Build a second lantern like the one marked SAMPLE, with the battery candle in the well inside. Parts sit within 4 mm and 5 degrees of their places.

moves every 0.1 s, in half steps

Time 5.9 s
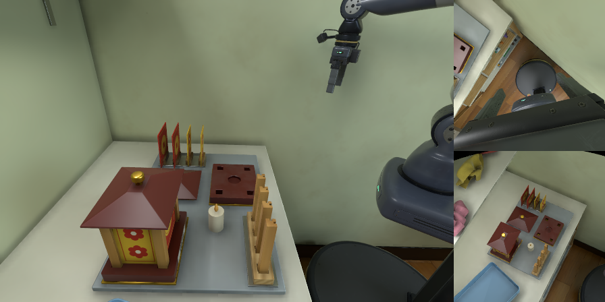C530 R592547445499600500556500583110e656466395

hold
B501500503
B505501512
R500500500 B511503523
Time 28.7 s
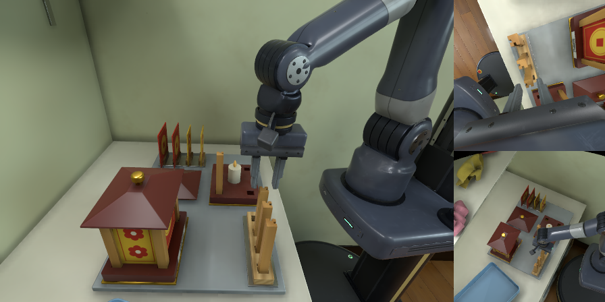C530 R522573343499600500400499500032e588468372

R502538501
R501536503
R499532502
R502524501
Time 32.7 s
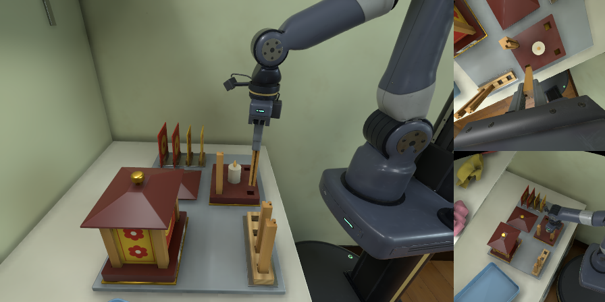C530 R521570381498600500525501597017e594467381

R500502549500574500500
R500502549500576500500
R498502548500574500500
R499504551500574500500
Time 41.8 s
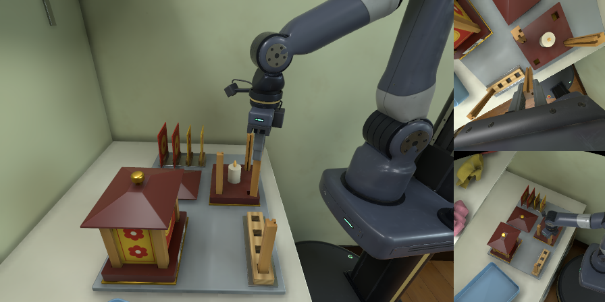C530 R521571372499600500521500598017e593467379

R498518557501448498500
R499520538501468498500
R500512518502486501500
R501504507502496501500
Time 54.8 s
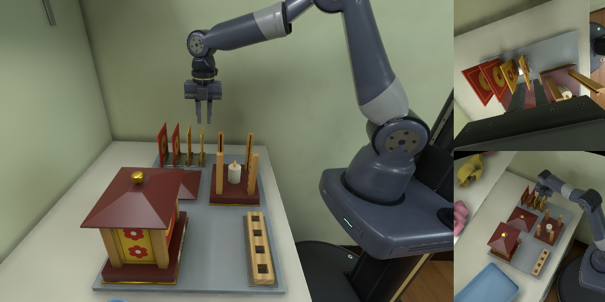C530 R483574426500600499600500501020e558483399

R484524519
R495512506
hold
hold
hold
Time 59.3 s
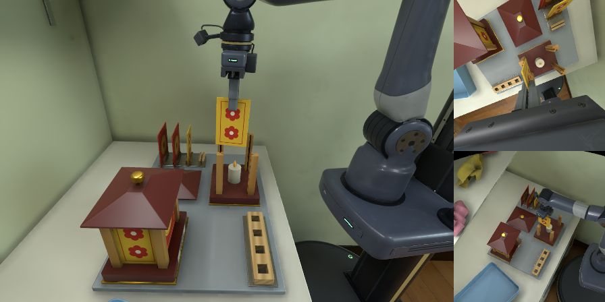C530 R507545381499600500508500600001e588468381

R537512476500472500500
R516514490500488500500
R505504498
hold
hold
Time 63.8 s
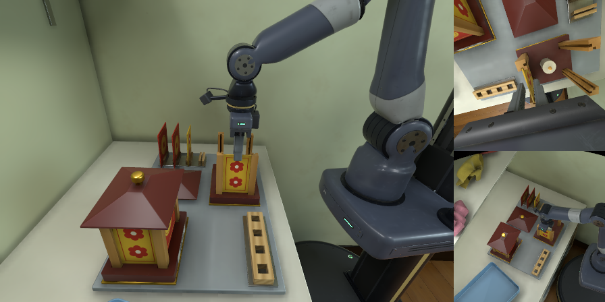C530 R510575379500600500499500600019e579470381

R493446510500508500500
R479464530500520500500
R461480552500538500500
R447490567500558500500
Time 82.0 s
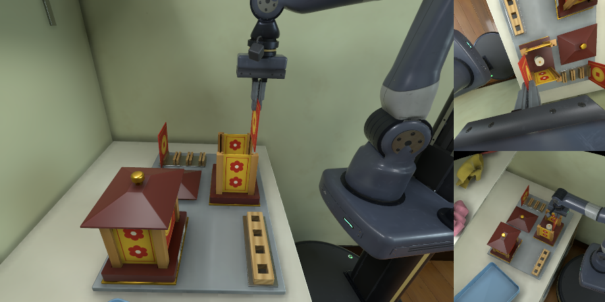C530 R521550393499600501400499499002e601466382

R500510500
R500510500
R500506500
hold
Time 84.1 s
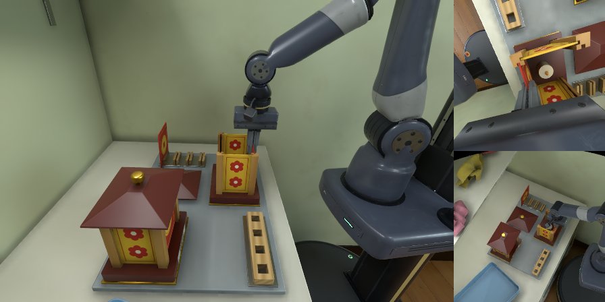C530 R520582393499600501400499499002e585469384

hold
hold
hold
R500492500500500500506
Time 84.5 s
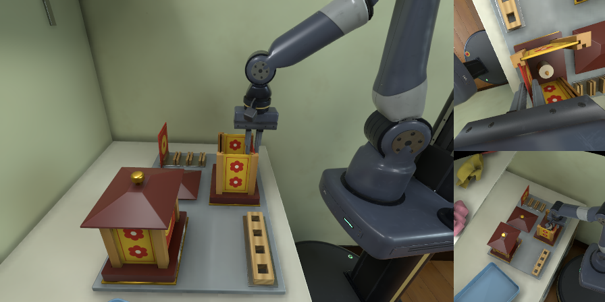C530 R521582393500600501400500499018e585469384

R500478500
R500462500
R502446501
R489446508
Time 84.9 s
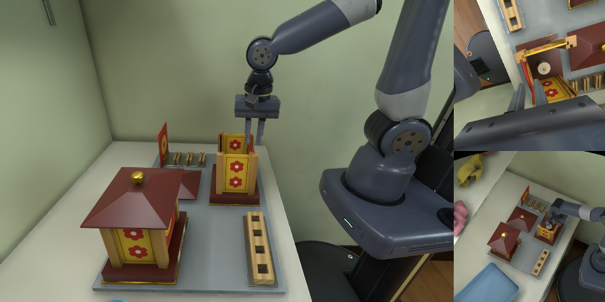C530 R520572393499600501400499499020e590468384

R464462518
R439482528
R418492540
R407498543
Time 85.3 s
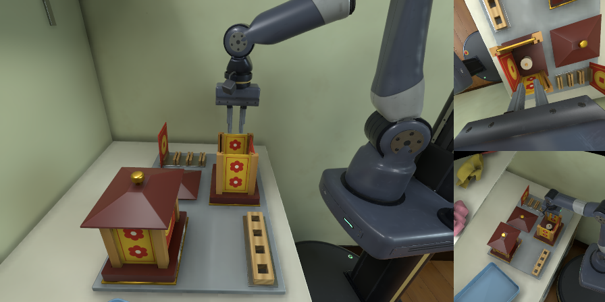C530 R506568400500600501400500499020e582470386

R404502544
R404504544
R406506545499500502500
R406508545
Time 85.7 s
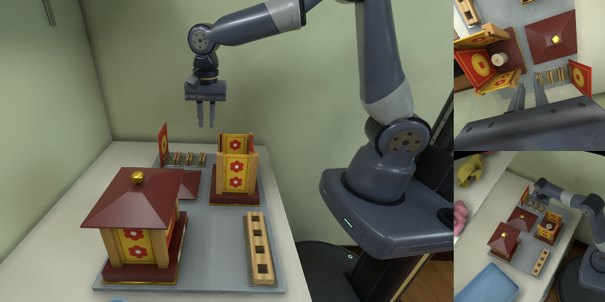C530 R485569410500600500400500499020e563478391

R406508545
R405510542
R407512543499502502500
R405516542
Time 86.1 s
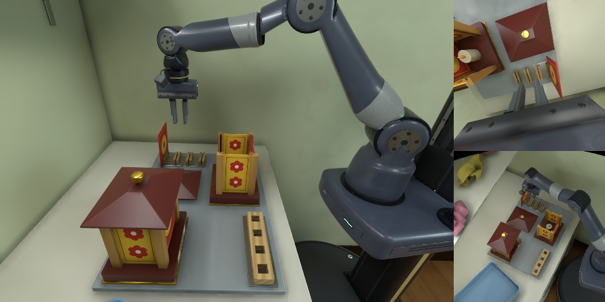C530 R463572419500600499400500499020e545493398

R408518541
R420520536
R442520527
R467516517
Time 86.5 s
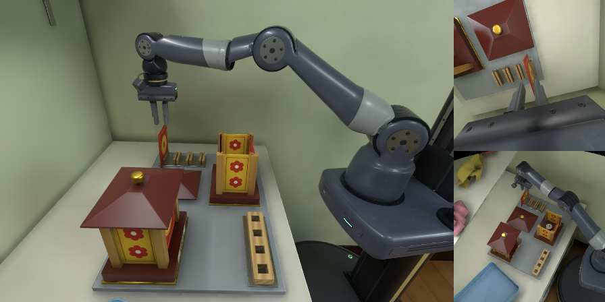C530 R448577426500600499400500499020e531514403

hold
hold
hold
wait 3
R503498499
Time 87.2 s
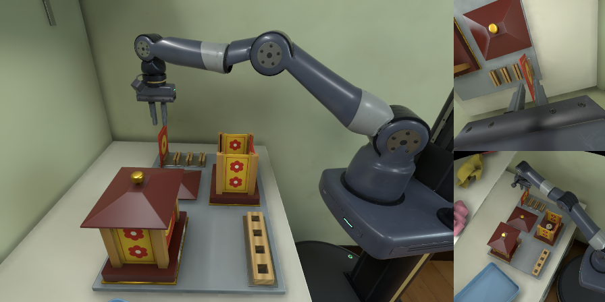C530 R447577427499600500400499499020e529517404

hold
hold
R503510499
R502522501
R502530501
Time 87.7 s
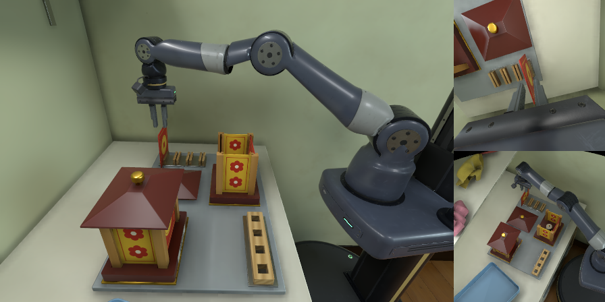C530 R447580426499600500400499499020e529517404

R502532501
R503530499
R503524499
R503516499
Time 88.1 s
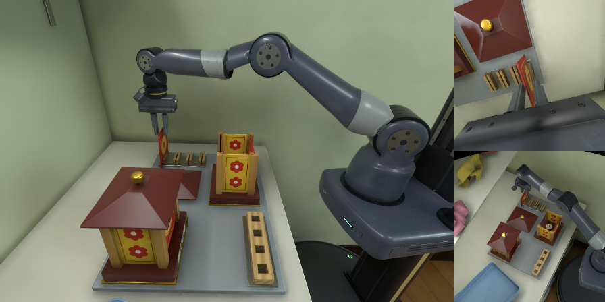C530 R447586427499600500400499499020e529518404

R502508501
hold
hold
R503498499500500500480
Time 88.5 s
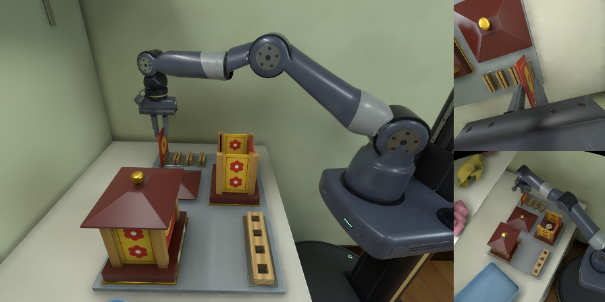C530 R447588427499600500400499499020e529518404

hold
hold
hold
hold
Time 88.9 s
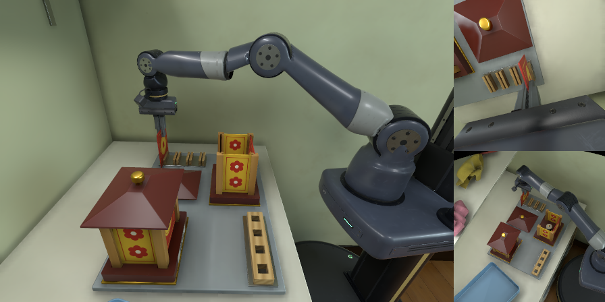C530 R448588427499600500400499499001e529518404

hold
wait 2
R500486500
R502474501
R502458501
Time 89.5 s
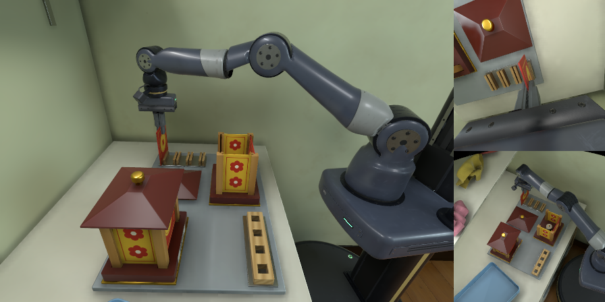C530 R448584427499600500400499499001e529518404

R505446498
R520436487
R539428475
R555430465
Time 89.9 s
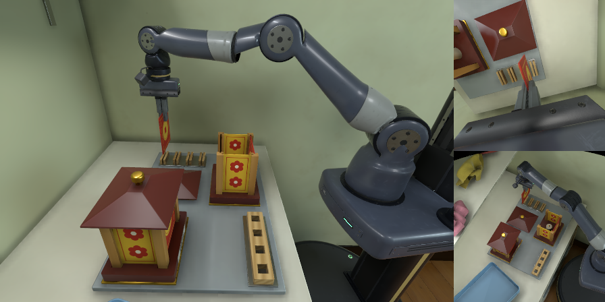C530 R453570423499600500400499499001e534508402

R568436458
R573444451
R577446449
R578452451500500500500
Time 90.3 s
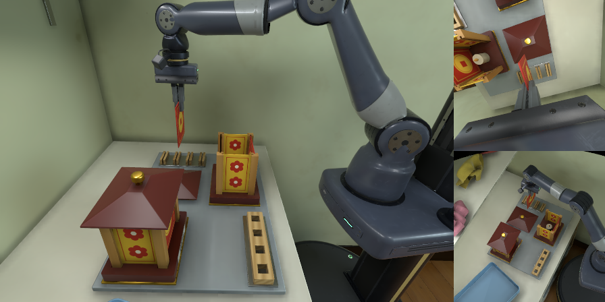C530 R469558413499600500400499499001e549489395

R578454451
R579456448
R579460448
R581464449
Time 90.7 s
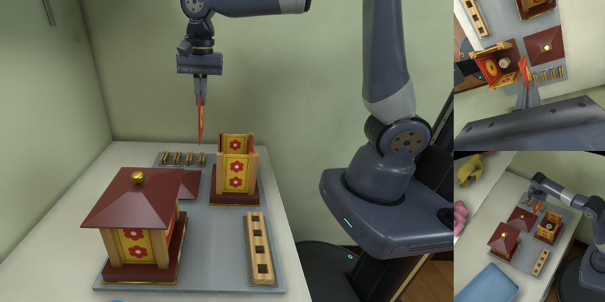C530 R486549401498600500400498499001e567476389

R579470450
R562484460
R543496472
R521502486
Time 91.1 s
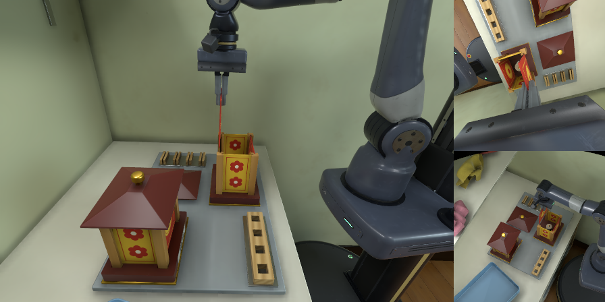C530 R498547393499600500400499499001e581470384

R505500498
hold
hold
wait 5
R500502500
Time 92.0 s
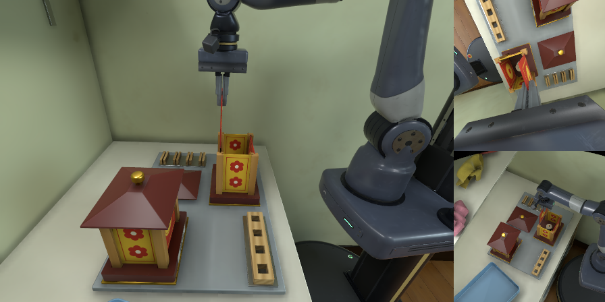C530 R498547393499600500400499499001e581470384

R500508500
R503510499
R503510499
R500510500
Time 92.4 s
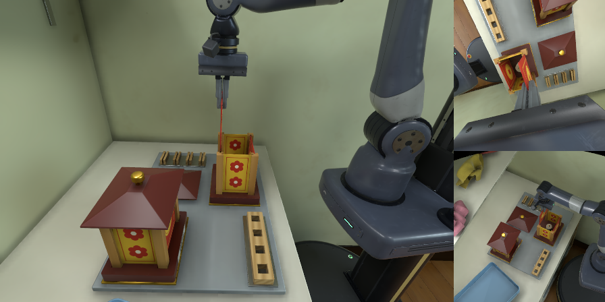C530 R498549393499600500400499499001e581470384

R500510500
R502510501
R502508501
hold
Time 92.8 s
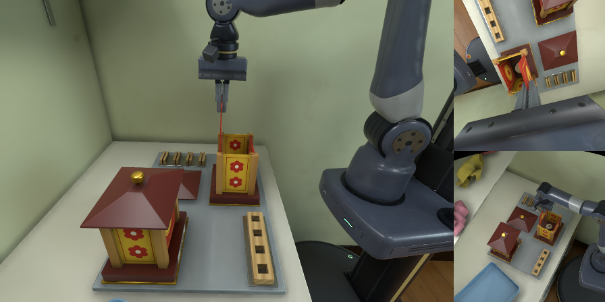C530 R498551393499600500400499499001e580470384

hold
hold
R502514501
R502534501
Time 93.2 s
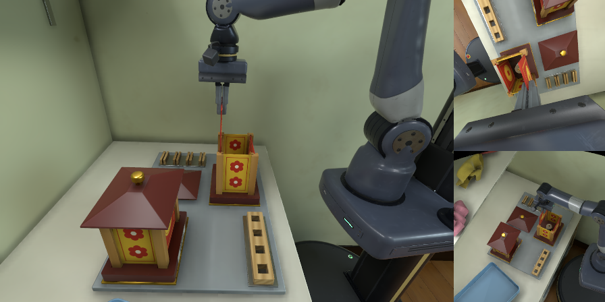C530 R498554393499600500400499499001e580470384

R500554500
R500568500
R502574501
R502572501
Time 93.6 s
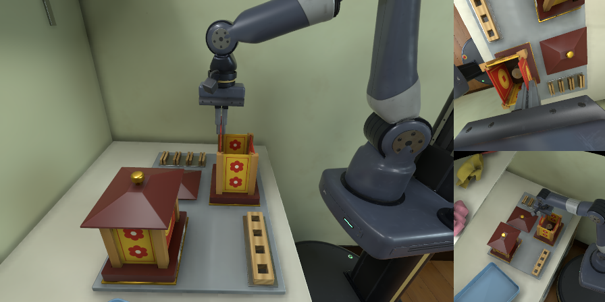C530 R498569393499600500400499499001e575472385

R502566501
R500556500
R502542501
R502526501
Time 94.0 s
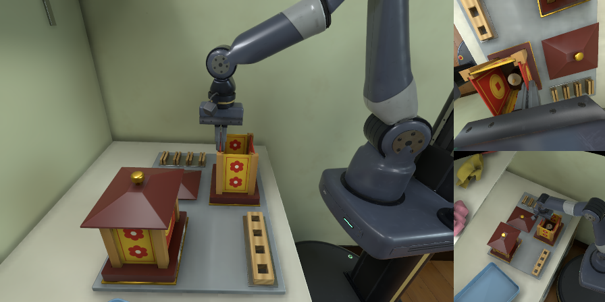C530 R498580393499600500400499499001e569475386

R502514501
R502506501
hold
hold
R500500500500500500512
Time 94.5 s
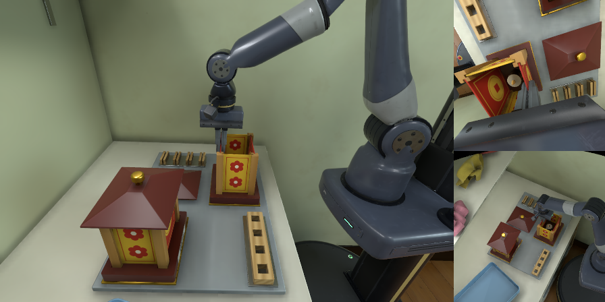C530 R498582393499600500400499499001e568475386

hold
hold
hold
R502496501500500500506
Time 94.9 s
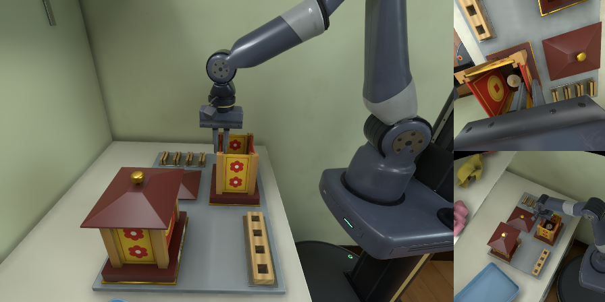C530 R498582393499600500400499499013e568475386

R502484501
R502470501
R502452501
R497442501500500500526
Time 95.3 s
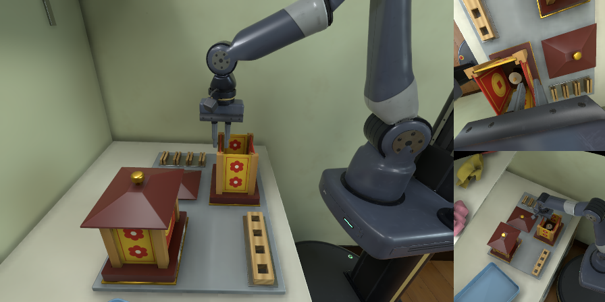C530 R498576393499600500400499499019e571474385

R478452500
R456474498
R430510497
R412540497
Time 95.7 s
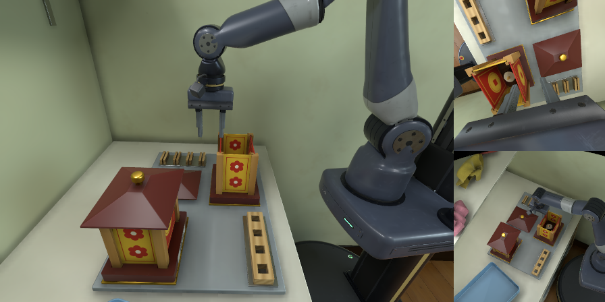C530 R489570393499600500400499499045e566476386

R410558498500502500500
R414564498
R417570497
R423572498
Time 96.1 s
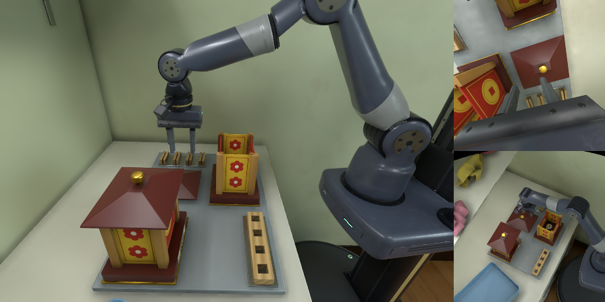C530 R469584392500600500400500500045e546490386

R445562499
R467548499
R487524500
hold
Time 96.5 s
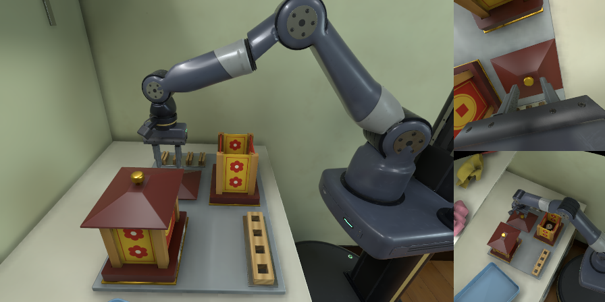C530 R461595392500600500400500500045e537500387

R500498500
hold
R502500501
R504508502499500502500
R504518500
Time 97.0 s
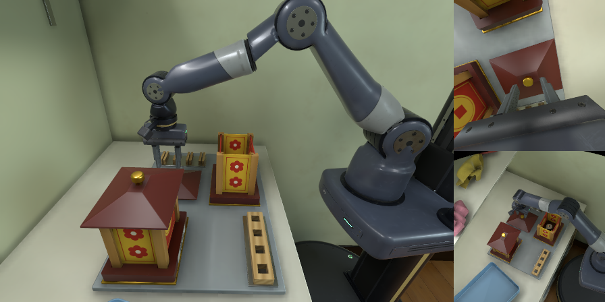C530 R460596392499600499400499500045e537500387

R504526500
R502530501
R502526501
R502520501
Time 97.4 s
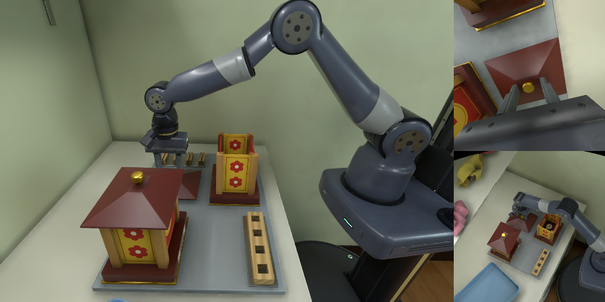C530 R461602392499600499400499500045e535502387

R502512501
R502506501
R502502501
R502500501501500503460
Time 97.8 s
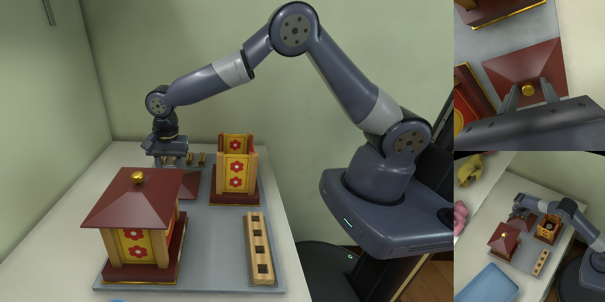C530 R461604392499600499400499500045e534503387

R503498499501500503460
R503498499500500500460
R502498501500500500467
R502498501500500500500
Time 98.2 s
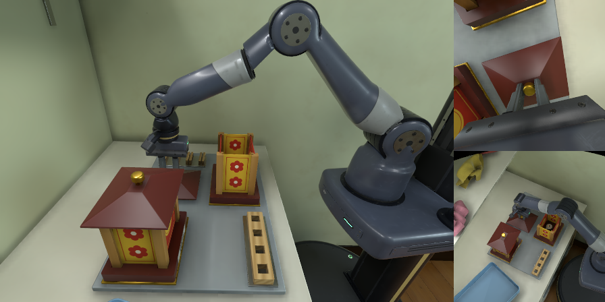C530 R461604391498600500400498500023e535503387

hold
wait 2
R502488501
R502474501
R502456501
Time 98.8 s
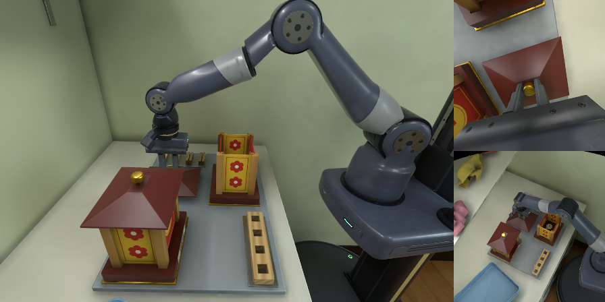C530 R461601392498600500400498500022e535502387

R502442501
R504428500
R508416497500502500500
R514406494500508500500
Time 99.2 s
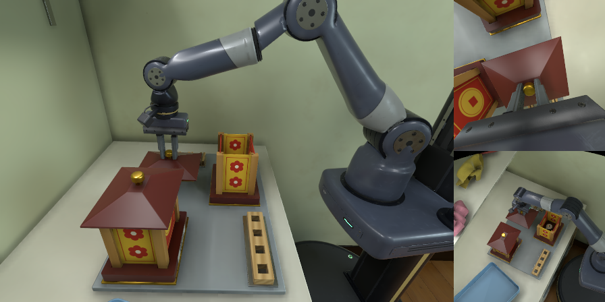C530 R462585391498600500400498502022e541496386

R521404490500514500500
R530406488498522499500
R541412485498530499500
R554422482500544500500
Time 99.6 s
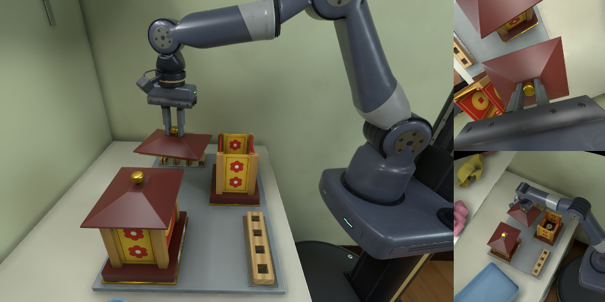C530 R469565388498600499402498522022e551486385

R563432480500556500500
R570448485498564499500
R570464490498568499500
R569480496498570499500
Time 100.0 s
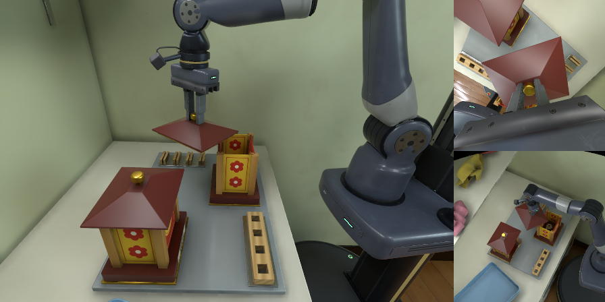C530 R484555385497600500425498566022e565476383

R568490502498572499500
R568500511499570497500
R572508518501570498500
R572518527500568500500
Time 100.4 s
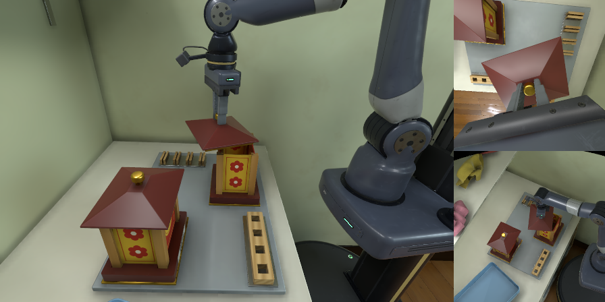C530 R499556388498600500469499595022e578471383

R569526532500564500500
R556528528498548499500
R535526520498528499500
R515516510
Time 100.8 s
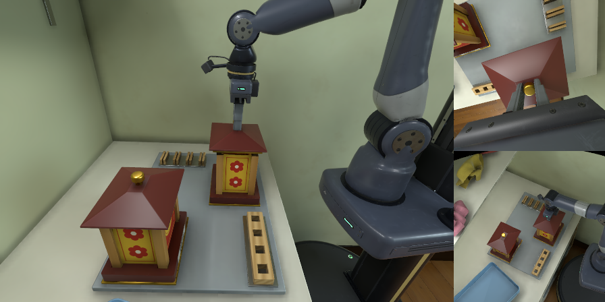C530 R509563393498600499499501600022e586468384

hold
R502498501502500501500
hold
R500498500500500500500
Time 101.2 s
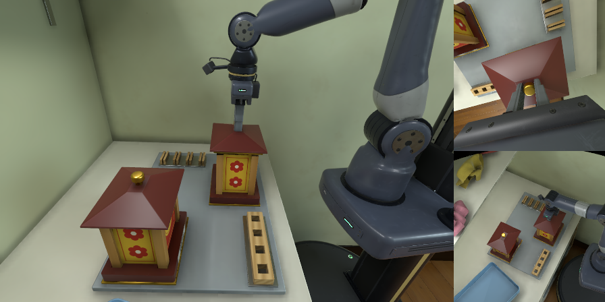C530 R509563393498600500500500600022e586468384

hold
R501504503501500498500
R501510503503502499500
R502514501
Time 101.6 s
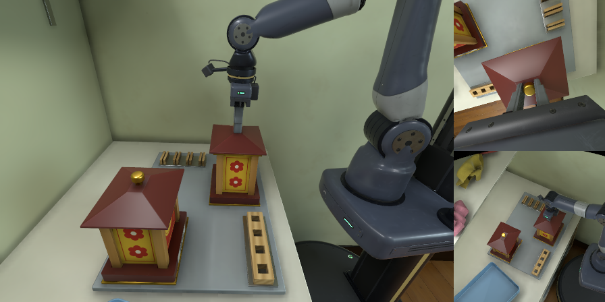C530 R509565393499600501501499600022e585469384

R502516501
R502514501
R499510502
hold
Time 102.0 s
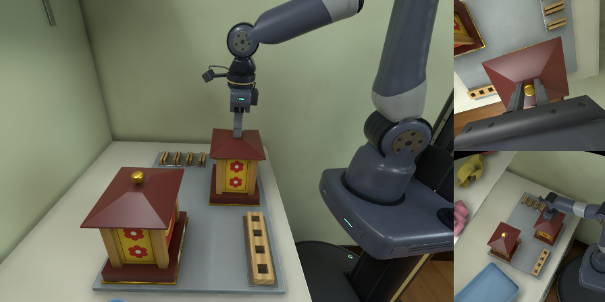C530 R509568393499600501501499600022e584469384

R502500501
hold
hold
R500502500501500498513
hold
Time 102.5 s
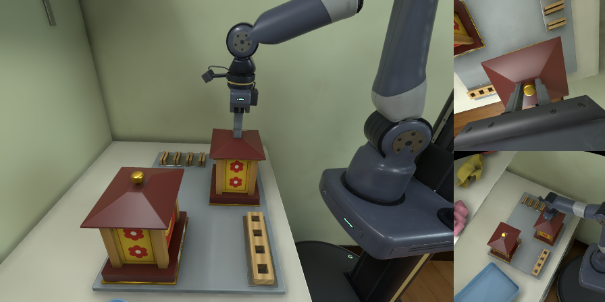C530 R509568393499600501501499600031e584469384

R502500501
hold
R502500501500500500510
R500488500
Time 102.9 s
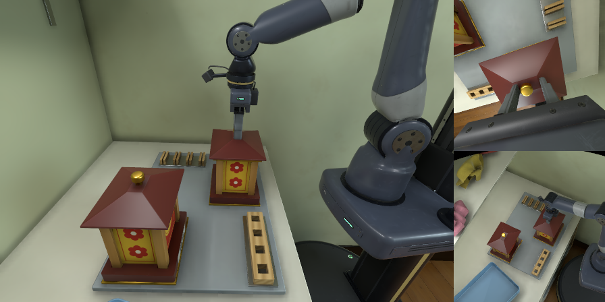C530 R510567393500600501501499600045e584469384

R500472500
R502452501
R504438500
R512434499
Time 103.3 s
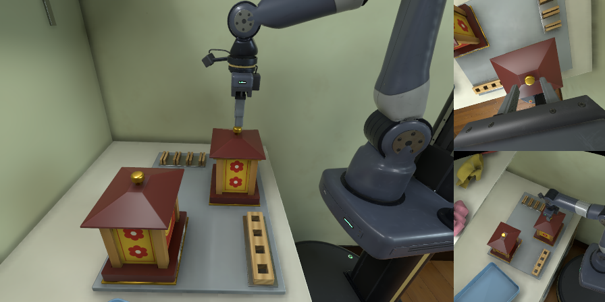C530 R510556393499600501501499600045e588468384

R526436497
R545450495
R559462494
R563476494
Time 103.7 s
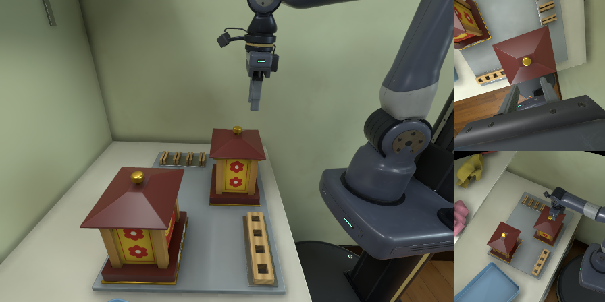C530 R520546392499600501501499600045e600466382

R559486494
R545494495
R530500497
hold
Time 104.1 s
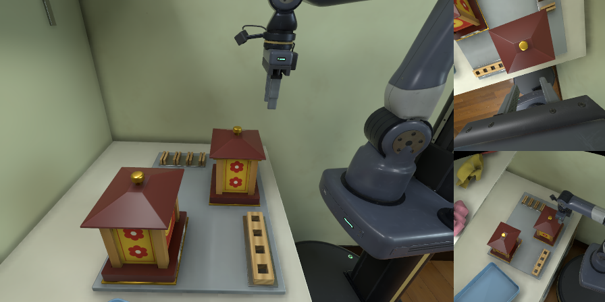C530 R529545391499600501501499600045e610466381

hold
R500498500
hold
hold
